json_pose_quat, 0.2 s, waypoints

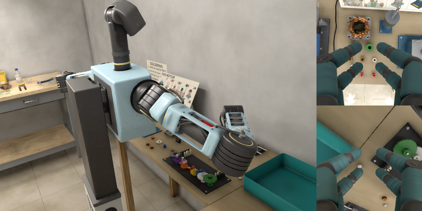R 355 -256 112, 0 0 -100, -71 70 0, 20, tips 19 -19 131, 19 18 131, -19 18 131, -19 -18 131. L 257 609 182, 51 4 -86, 12 -99 3, 21, tips 19 18 131, 19 -18 131, -19 -18 131, -19 18 131. Base. Camera -250 -930 727, 39 85 -36, 89 -45 -8
{"right": {"position": [0.355, -0.256, 0.112], "rotation": [0.000, 0.384, -0.923, 0.002], "gripper": 0.020, "thumb": [0.019, -0.019, 0.131], "index": [0.019, 0.018, 0.131], "middle": [-0.019, 0.018, 0.131], "ring": [-0.019, -0.018, 0.131]}, "left": {"position": [0.257, 0.609, 0.182], "rotation": [0.002, -0.962, -0.063, -0.265], "gripper": 0.021, "thumb": [0.019, 0.018, 0.131], "index": [0.019, -0.018, 0.131], "middle": [-0.019, -0.018, 0.131], "ring": [-0.019, 0.018, 0.131]}, "base": [0.000, 0.000, 0.000]}

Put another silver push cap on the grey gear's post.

{"right": {"thumb": [0.019, -0.018, 0.131], "middle": [-0.019, 0.018, 0.130]}, "left": {"position": [0.233, 0.651, 0.159], "rotation": [0.005, -0.958, -0.026, -0.284], "gripper": 0.020, "thumb": [0.019, 0.019, 0.131]}}
